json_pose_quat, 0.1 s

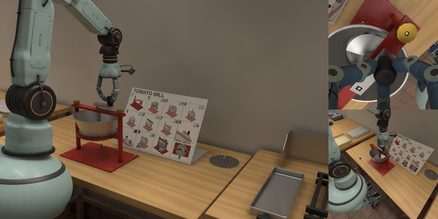R 332 -27 284, -1 1 -100, -99 -15 0, 22, tips 0 -16 146, 17 11 146, -17 10 146. Base. Camera -696 -895 616, 83 49 -27, 51 -86 3
{"arm": {"position": [0.332, -0.027, 0.284], "rotation": [0.001, -0.759, 0.651, 0.005], "gripper": 0.022, "thumb": [0.000, -0.016, 0.146], "index": [0.017, 0.011, 0.146], "middle": [-0.017, 0.010, 0.146]}, "base": [0.000, 0.000, 0.000]}

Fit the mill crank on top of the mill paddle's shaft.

{"arm": {"position": [0.332, -0.027, 0.278], "gripper": 0.019, "thumb": [0.000, 0.011, 0.129], "index": [-0.019, -0.009, 0.117], "middle": [0.019, -0.010, 0.117]}}
